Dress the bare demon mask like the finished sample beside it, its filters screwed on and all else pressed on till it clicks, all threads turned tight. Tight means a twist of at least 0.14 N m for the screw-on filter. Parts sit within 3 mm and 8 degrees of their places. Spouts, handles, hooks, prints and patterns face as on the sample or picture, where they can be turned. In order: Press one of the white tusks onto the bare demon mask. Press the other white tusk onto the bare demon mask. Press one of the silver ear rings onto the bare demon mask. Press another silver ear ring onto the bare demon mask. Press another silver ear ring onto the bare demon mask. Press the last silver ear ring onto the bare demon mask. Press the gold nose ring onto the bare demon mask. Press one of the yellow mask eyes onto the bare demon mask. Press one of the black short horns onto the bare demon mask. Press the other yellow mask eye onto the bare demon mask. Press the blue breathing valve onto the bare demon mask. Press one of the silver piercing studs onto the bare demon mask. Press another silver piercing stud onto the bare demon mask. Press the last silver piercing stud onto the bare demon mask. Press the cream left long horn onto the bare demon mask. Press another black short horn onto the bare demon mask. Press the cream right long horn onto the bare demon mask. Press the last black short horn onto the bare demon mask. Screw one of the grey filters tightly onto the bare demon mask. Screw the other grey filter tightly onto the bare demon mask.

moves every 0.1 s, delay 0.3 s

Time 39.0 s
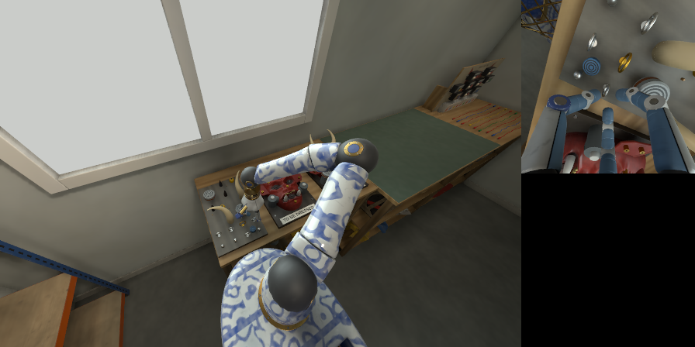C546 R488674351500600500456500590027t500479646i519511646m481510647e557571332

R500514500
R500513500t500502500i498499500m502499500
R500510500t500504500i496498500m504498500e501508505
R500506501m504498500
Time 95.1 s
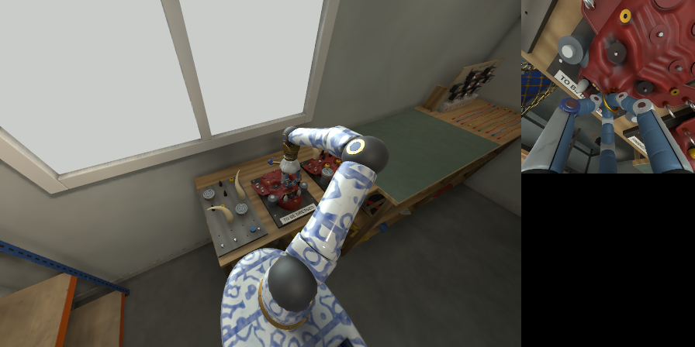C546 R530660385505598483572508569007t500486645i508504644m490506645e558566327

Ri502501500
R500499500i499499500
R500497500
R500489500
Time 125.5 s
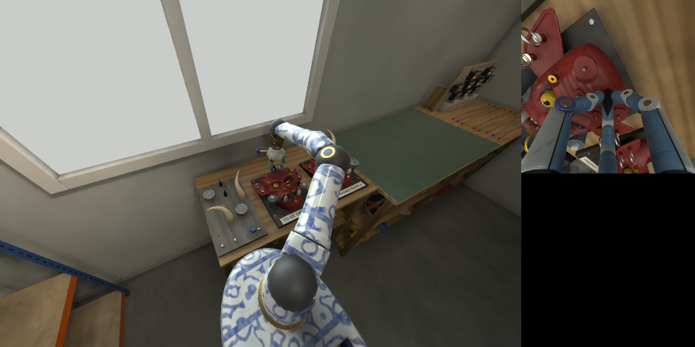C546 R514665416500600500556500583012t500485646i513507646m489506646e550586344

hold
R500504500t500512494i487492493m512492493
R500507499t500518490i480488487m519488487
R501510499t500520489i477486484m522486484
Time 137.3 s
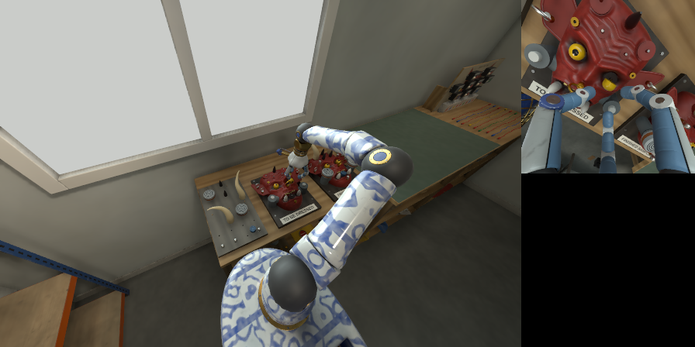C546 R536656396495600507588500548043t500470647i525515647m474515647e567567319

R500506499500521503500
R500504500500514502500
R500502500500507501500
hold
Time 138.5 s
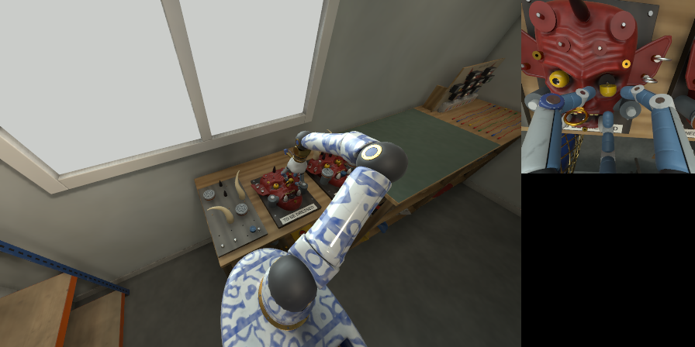C546 R537664395496600507600504503043t500470647i525515647m474515647e564567322

hold
hold
R500501500t500501501i497498500m502499500
Rt500503501i495497500m504498500
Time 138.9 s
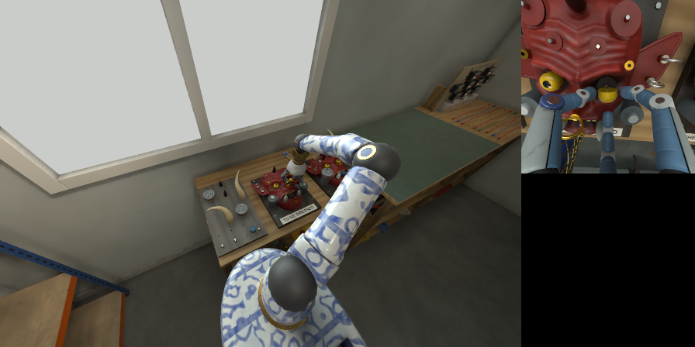C546 R537668395497600505600503504042t500472646i525515647m474515647e564569324

Rt500504501m504498500
Rt500505500i495497500m504498500
Rt500505500i496497500m504497500
Rt500501500i499499500m504497500
Rm504497500
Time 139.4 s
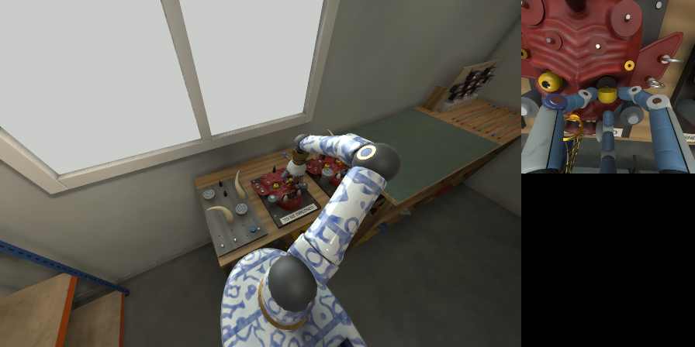C546 R537668395497600505600503504035t500476647i521512647m477514647e564569324

Rt500505498i494496497m503497498
Rt500509497i490494496m506496497
Ri490494495
Rt500508497i492493496m505497498
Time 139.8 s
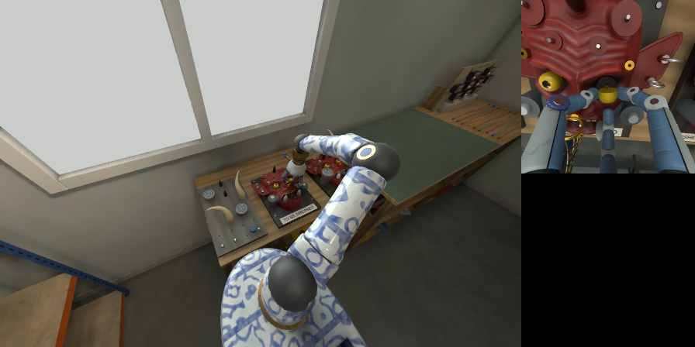C546 R537668395497600505600503504031t500477647i520512647m480512647e564569324

hold
Ri494492497
Rm501499500
hold
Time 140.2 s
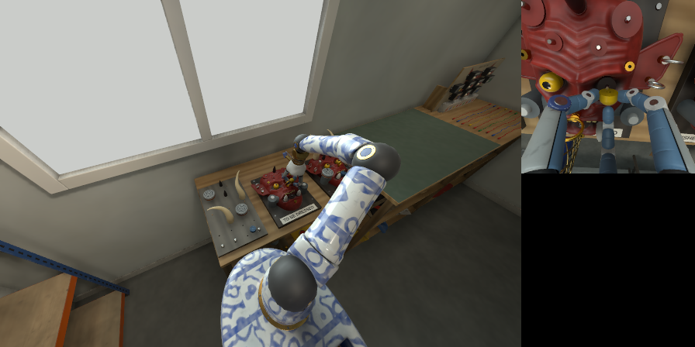C546 R537668396497600505600503504024t500479647i517512646m486509644e564569324

Ri494491497
hold
hold
R500496500
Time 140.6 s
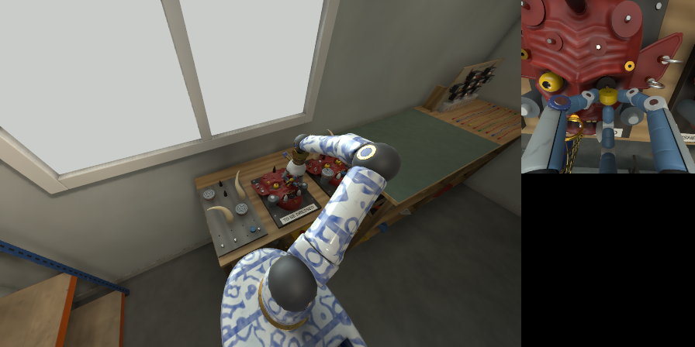C546 R537668396497600505600503504023t500479647i518512646m486508644e564569324

R500491500
R500488500t500506498i495492497m499500500
R500489500t500504498i497494498m497502501
R500492500i497495498m496502501
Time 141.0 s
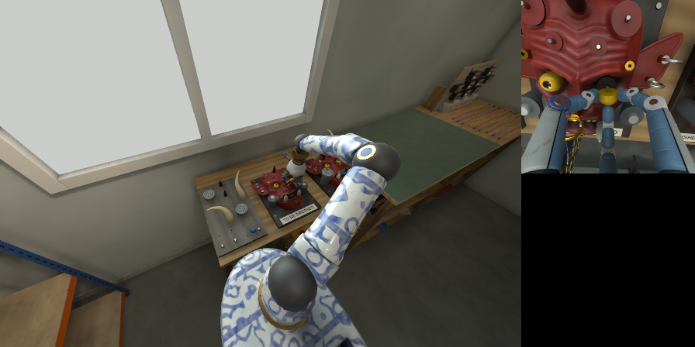C546 R537667395497600505600503504023t500479647i518512647m487508644e564568324

R500495500t500505498
R500497500
hold
hold
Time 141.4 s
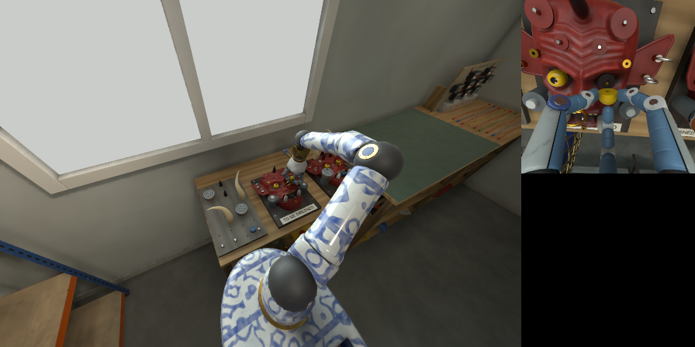C546 R537663395497600505600503504025t500478647i518512647m484509645e563566322

hold
R498493500499499499500
R495484499498498497500
R485476497497496495500
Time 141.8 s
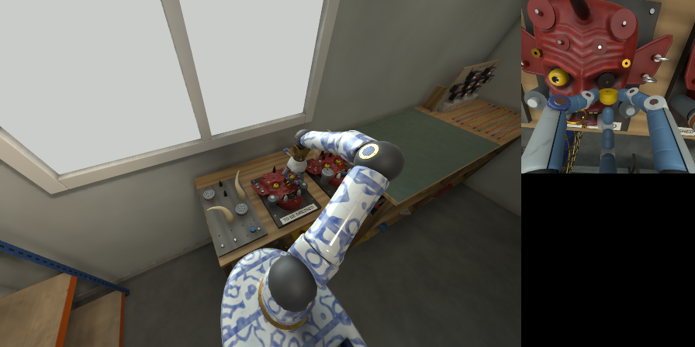C546 R537662395497600505600503504026t500478647i519512647m483510645e563566322

R474472496496494493500
R461475494494492490500
R452482492492490488500
R448490491491490488500i496494498m501500500
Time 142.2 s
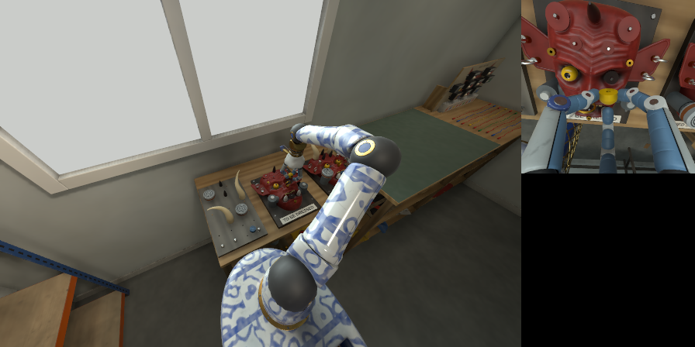C546 R533655395502600502600498509026t500479647i519512647m483510645e560563322

R448495491491490488500
R449498491490490488500
R450500492490490489500
R450502492489490489500
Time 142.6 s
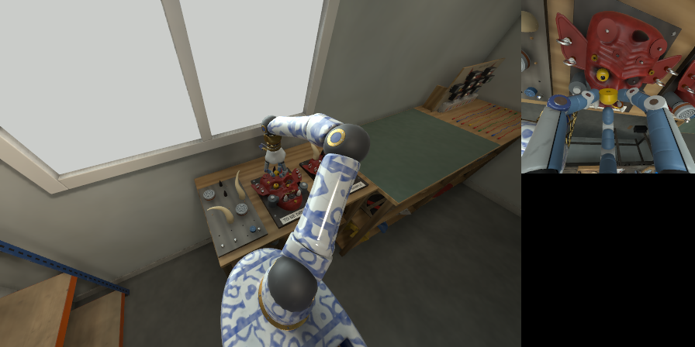C546 R511648390522597491595481526026t500479647i519512647m483510645e541560332

R449502491489490489500
R447502490489490489500
R448502490489491490500
R450504491489492491500
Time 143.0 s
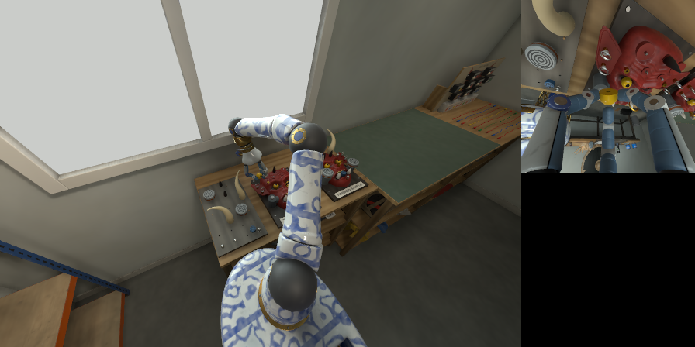C546 R493648387537591482587472541026t500479647i519512647m484510645e526566341

R454505491490493493500
R463507492493495495500i496493497
R474509495496497496500t500506498i495492497m502499499
R487516498498498498500t500504498i497494498m499500500
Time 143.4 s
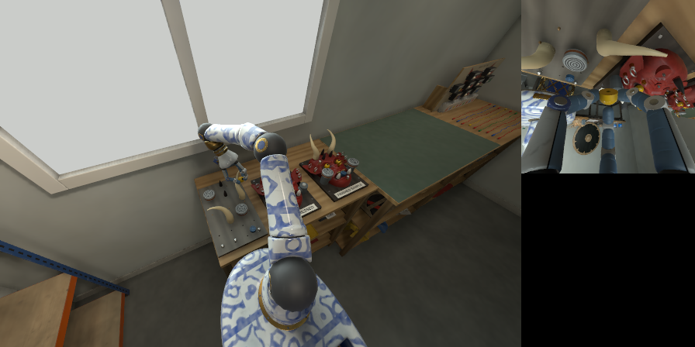C546 R472649383552581474577469556026t500479647i519512647m484510645e503578348

R496525499499499499500
R500536500
R500543500e502527508
R500541500e502526507
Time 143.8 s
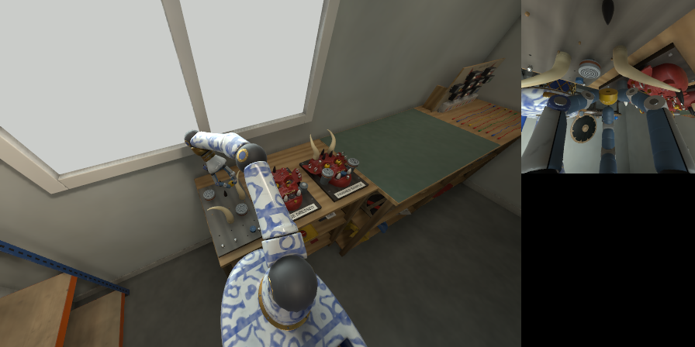C546 R462656381557577472572468561026t500478646i519511647m484509645e489589350

R501534500e500521505
R500524500
R500515500
R500506500
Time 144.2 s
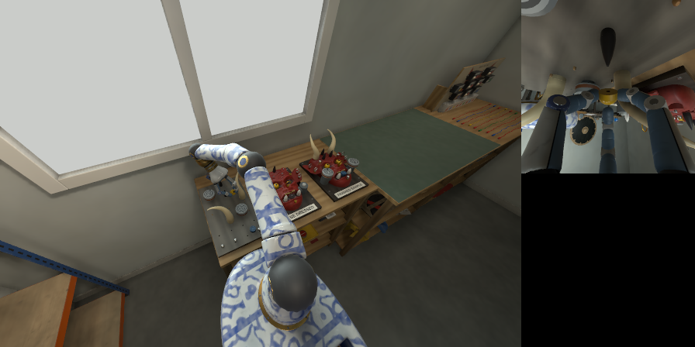C546 R462672381558577471572468561026t500478646i519511647m483509645e489600352

hold
hold
hold
hold
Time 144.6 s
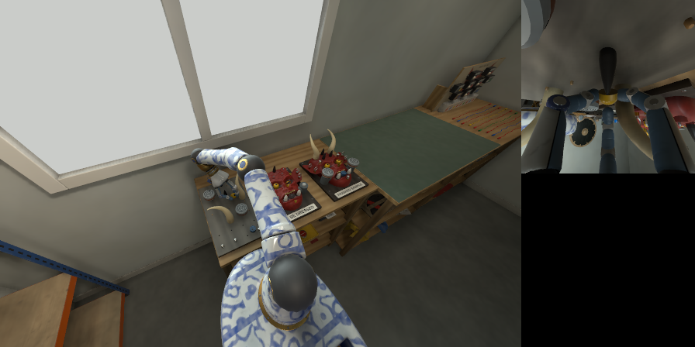C546 R462676381557577472572468561026t500478646i519511647m483509645e488602352

hold
hold
hold
R500503500
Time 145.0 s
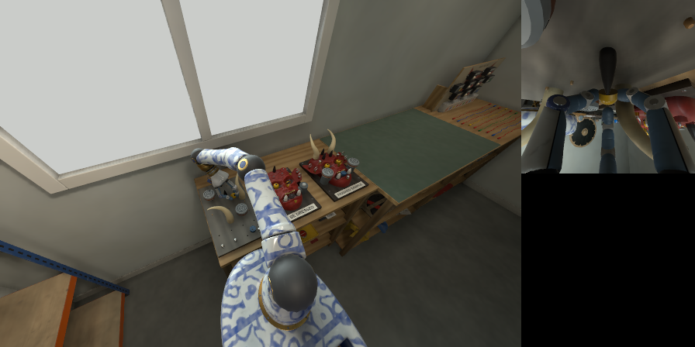C546 R462676381557577472572469561026t500478646i519511647m483509645e488602352

R500505501500499500500
R500504501
R501503501501499500500
R501503501
R500503500
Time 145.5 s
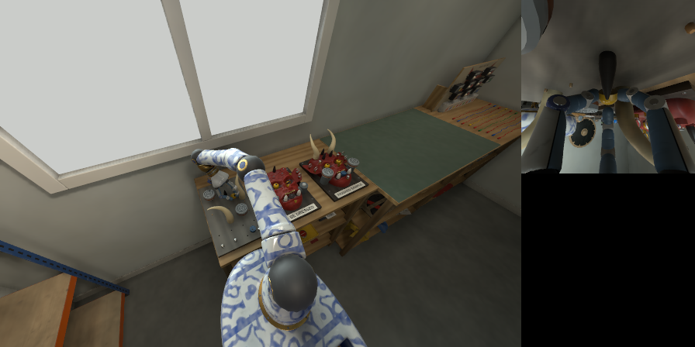C546 R462677381558577472572469562026t500478646i519511647m483509645e488602352

R500503500
R500502500
R500501500
hold
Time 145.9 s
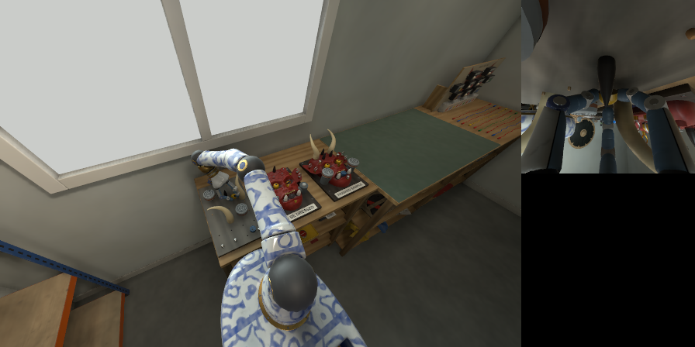C546 R462679381558577473572468562026t500478646i519511647m483509645e488603353

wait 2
R501501500
R500502500
R500502500
R500500500
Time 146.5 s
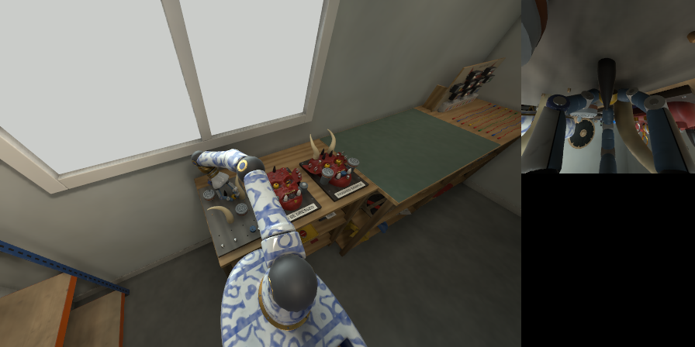C546 R462679381558577473572468562026t500478646i519511647m483509645e488603353

R501499500
hold
hold
hold
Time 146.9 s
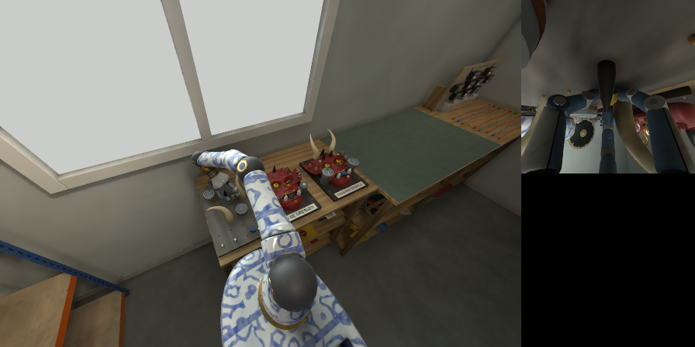C546 R462680381558577473572468562026t500478646i519511647m483509645e488604353

hold
Rt500503499i498496499
Rt500501500i499499500
Rt500499500i501500500
Rt500499500i501500500m499501500
Rt500498500i502501500m498501500
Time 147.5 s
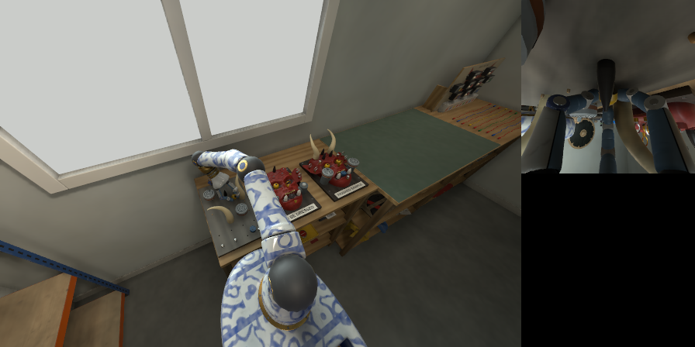C546 R463680381558577473572468562027t500478646i519511647m483509645e488604353

Rt500497500i502501500m497502500
Rt500494500i506503500m494503501
Rt500494500m493504501
Rm494504501
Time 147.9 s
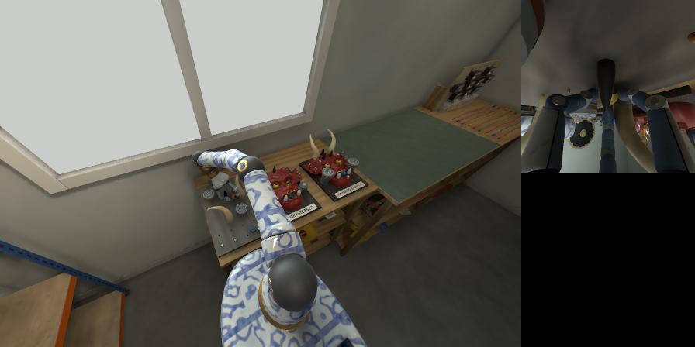C546 R463680381558577473572468562029t500476647i520512647m482510645e488604353

Rm496503501
Rt500499500
Rm498501501
hold
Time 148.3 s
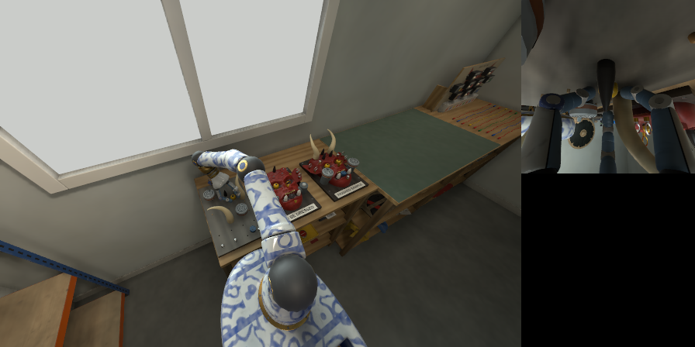C546 R463680381558577473572468562042t500470647i526515647m476514646e488604353

hold
R500499500
R499493500
R497487501e502497499
R496481502e501496499
R496478502e502496499
R496477502
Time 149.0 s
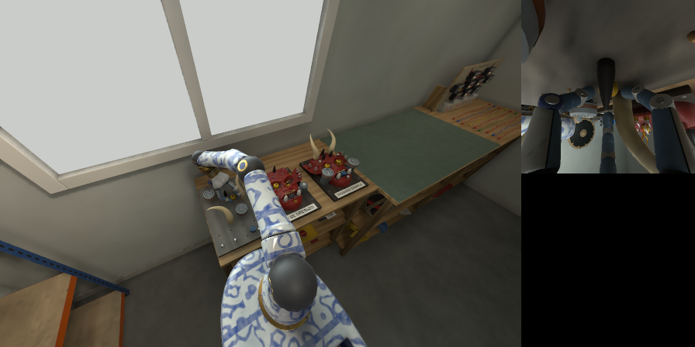C546 R462678381558577473572468562045t500469646i526515647m473515647e488603352

R497478501
R497481501e499497499
R497485501
R499490501
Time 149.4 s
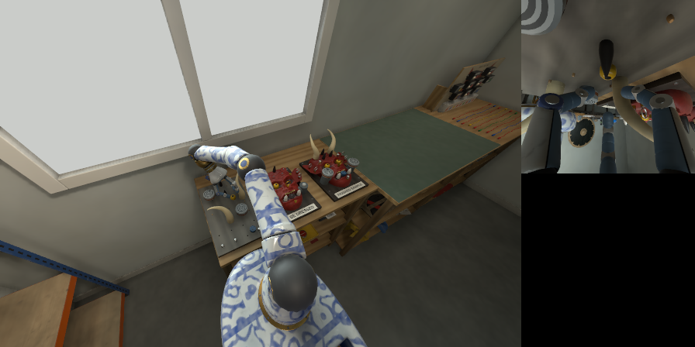C546 R461670382557577473572468562045t500469646i526515647m473515647e488601352

R499493500500500500500
hold
R500499500
hold
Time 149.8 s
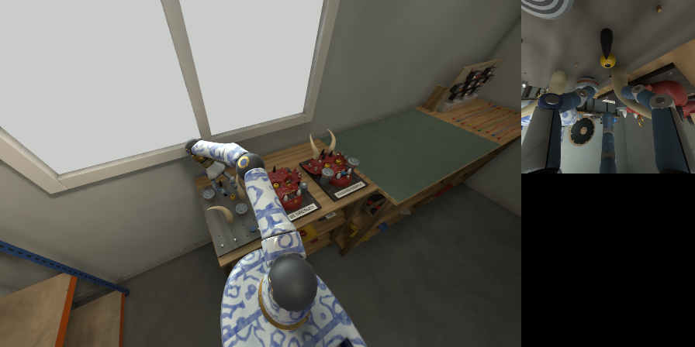C546 R460663383558577473572468562045t500469646i526515647m473515647e488599352

hold
hold
R500493500500501501500
R500487500501501503500t500503500i498498500m503498500e505485498
R501486500503501505500i495497499m504498499e512480499
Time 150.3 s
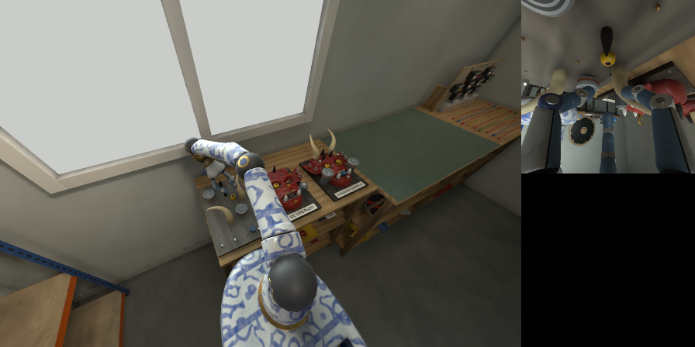C546 R459662383557577473572468562045t500469646i526515647m473515647e488599352

R501489500505501507500t500506498i491495497m508495497
R502496500505502508500t500501500i498499499m502499499
R502503499505502509500i502501501m499501501
R502509499507503511500i504502501
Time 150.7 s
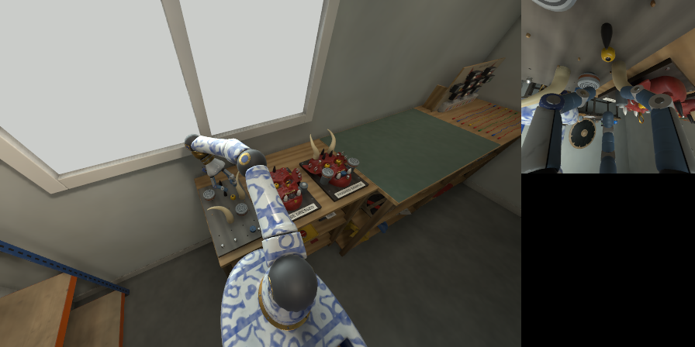C546 R460658383553581475574470560039t500472646i523513647m476514646e493592352

R502512500508503514500m498501501
R503513500509504516500
R502514499509504517500
R502513499509504517500
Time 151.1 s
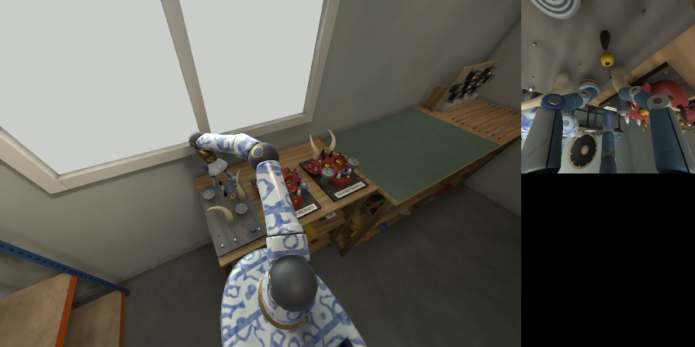C546 R460660382542588480579475556038t500473646i523513646m477514646e501588352

R502514500508504517500
R502513500507504515500
R501512499506503512500
R500508500504502509500
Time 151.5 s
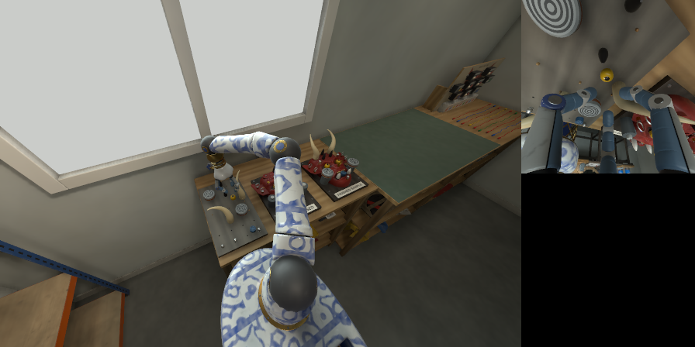C546 R460666382520598491586487549039t500473646i524514646m476514647e517584352

R501506500502501506500
hold
hold
hold
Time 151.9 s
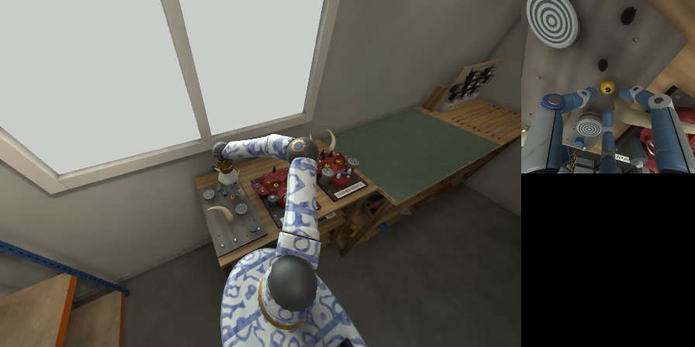C546 R460671383501600499590500544039t500473646i524514646m476514647e530583350

R500508499
R501517498
R501520498
R500519499t500502500i498499500m502499500
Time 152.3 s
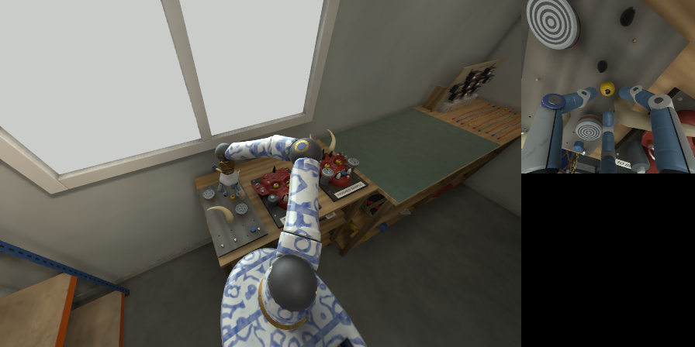C546 R460672383500600500590501544039t500473646i524514646m476514647e530584350

R500514500501500500500t500505500i496498500m504498500
R500509500
R500504500t500505500i496498500m504497500
Rt500505500i496498500m504497500
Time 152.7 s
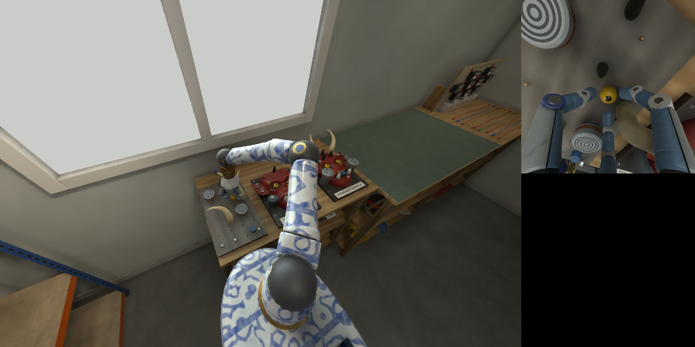C546 R460680382500600499590501544039t500473646i524513646m476514647e530587352

Rt500505500i496498500m504497500
R501500500t500505500i496498500m505498500
Rt500501499i498498499m503499499
Rt500504497i494496496m507496496
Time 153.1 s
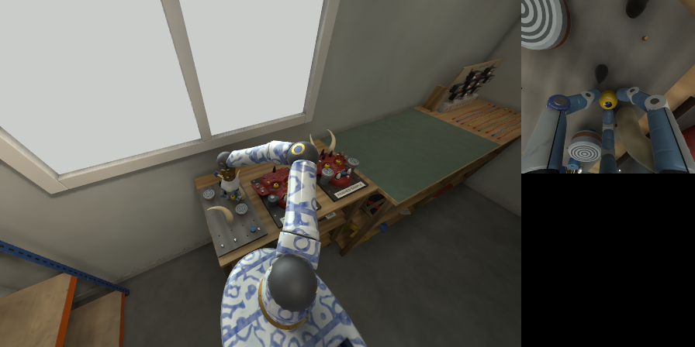C546 R460682382500600500590500544026t500480647i519511647m481510647e529588352

Rt500508496i489494494m511494494
hold
hold
R500492500
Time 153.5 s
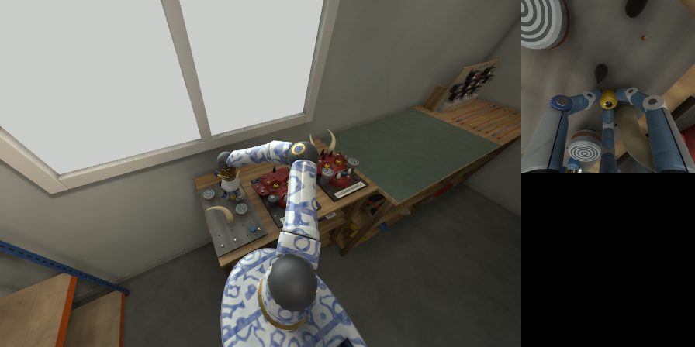C546 R460682382500600500590500544024t500480646i518510646m483510647e529588352

R500482500
R500467499
R501456500
R504453501e508481489
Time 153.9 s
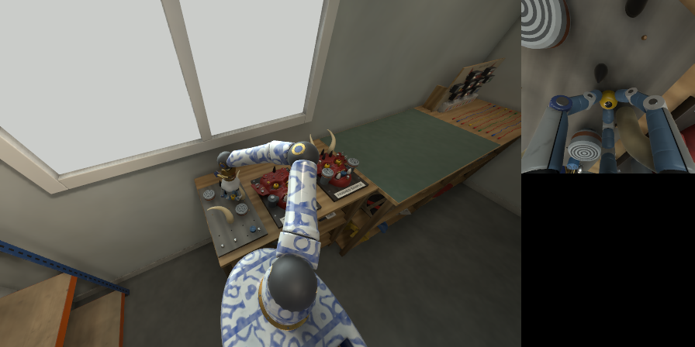C546 R460681382500600500590500544023t500481646i517510646m483510646e530587352

R510457502499501500500
R524465505
R537474508500501500500
R547484511500501500500
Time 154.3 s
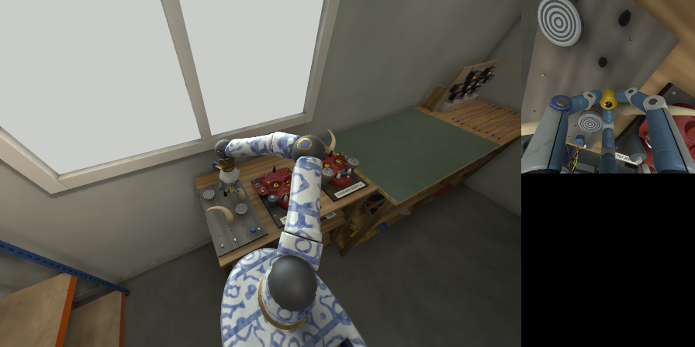C546 R461662382499600501590500544023t500481646i517510646m483510646e533577347

R551493512499502499500
R553499512499502499500e532502486
R554502512500502500500e532504486
R554504512500502500500e530505486
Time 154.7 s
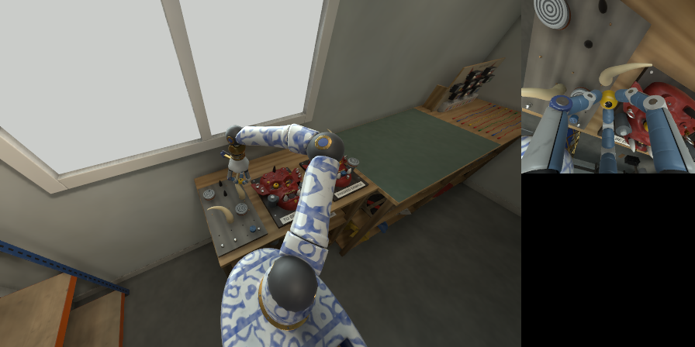C546 R478652386499600500591501542023t500481646i517510646m483510646e545573340

R554506512500502499500e526505486
R553506512500502499500e524507487
R553506512
R552509512500502499500
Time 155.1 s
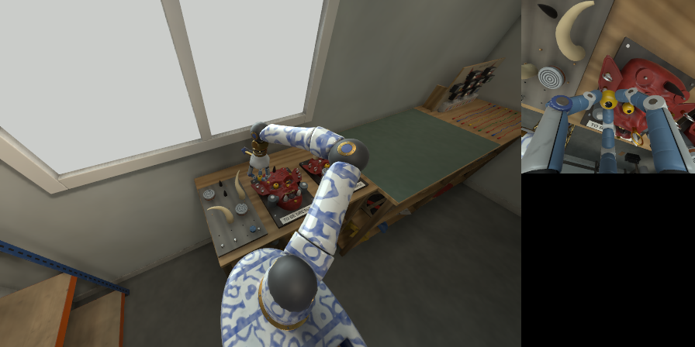C546 R497653391499600500592501540023t500481646i517510646m483510646e556575335

R549512511i490494495m509493495
R540514509
R531517506500501500500
R518516504
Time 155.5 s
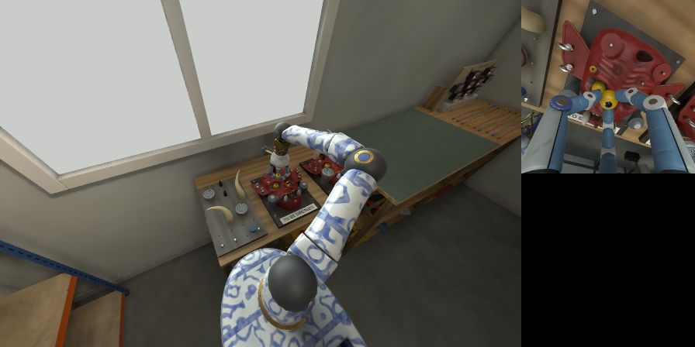C546 R522657397499600500593501537023t500481646i517510646m483510646e567579329

R508512502
R502506501
hold
hold
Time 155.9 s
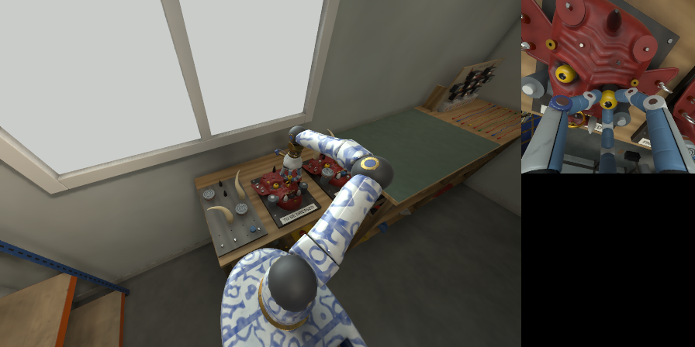C546 R534664399499600499593501536023t500481646i517510646m483509646e570583328

hold
hold
R500501500500500501500t500508496i491494496m510495495
R500503500500500502500
R500504500
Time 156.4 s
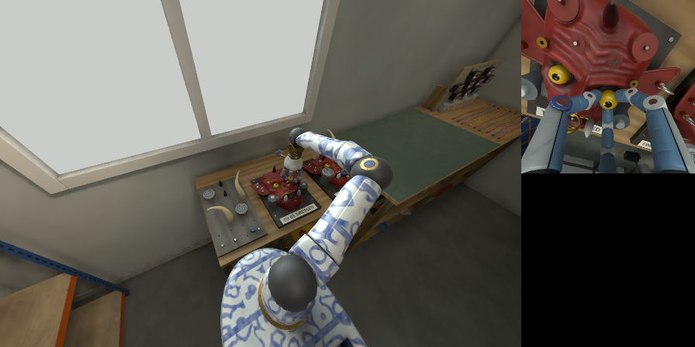C546 R534665399499600500593501536023t500481646i517510646m483509646e570583329

R499505500
R499504500
R500503500
R500502500
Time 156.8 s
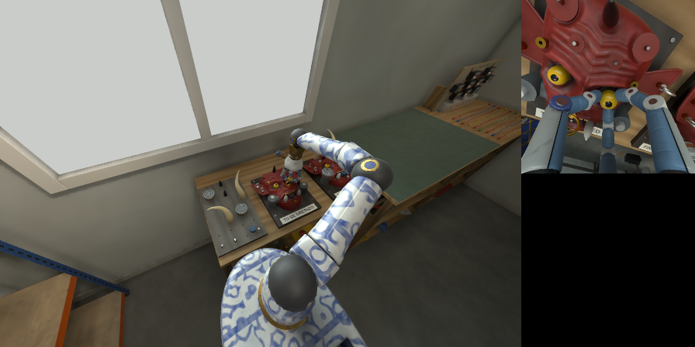C546 R534666399498600500593502536023t500481646i518510646m484509646e571584329

hold
hold
R500501500t500504498i495497498m504497498
Rt500499500i500499500m500499500
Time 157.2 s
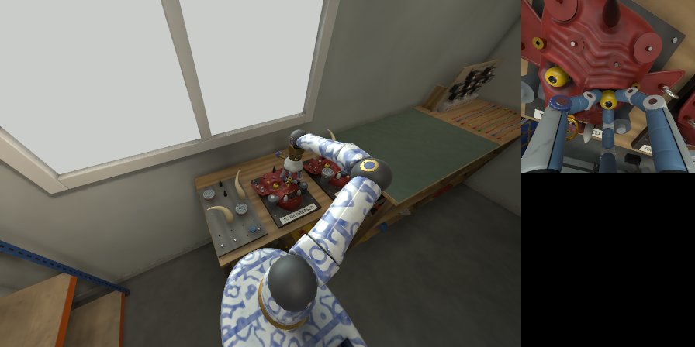C546 R534667399498600500593502536023t500481646i518510646m484510646e571585329

Ri501500500m499500500
Rt500499500i502501500m498501500
Rt500499500
hold
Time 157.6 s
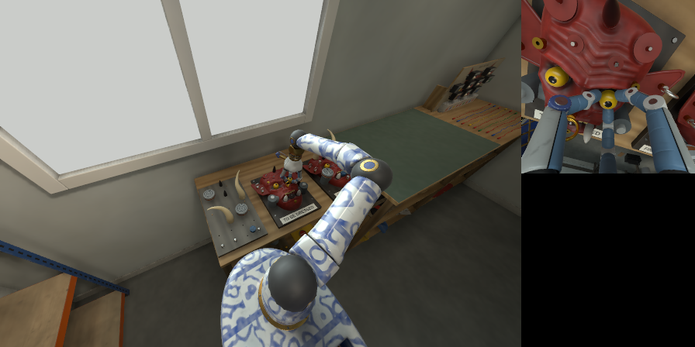C546 R534667399498600500593502536024t500479646i518510646m483509646e571585329

R500499500
R500495500i502501501m498501501
R500492500t500504500i502501501m497501501
R500490500500500499500m498501501
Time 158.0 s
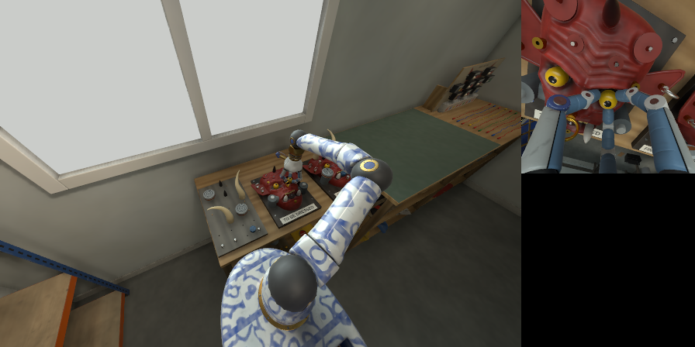C546 R534667399498600500593502536026t500478646i519511646m483510645e571585329

R500492501500500498500t500504500
Rt500504500
R500499500t500504500
Rt500504500
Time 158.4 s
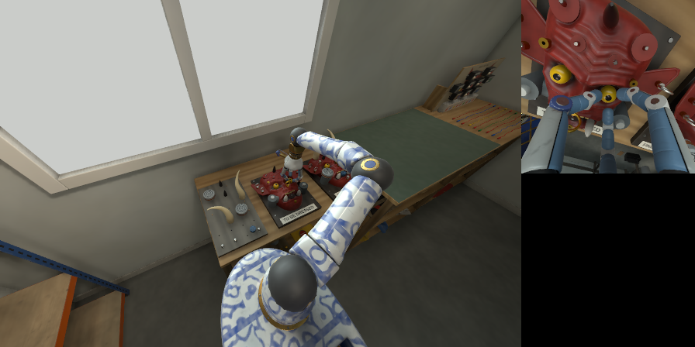C546 R534664399499600500593501536027t500482646i520511646m480511646e570583328

Rt500504500
Rt500504500
R500501500t500504500
R500502500t500504500
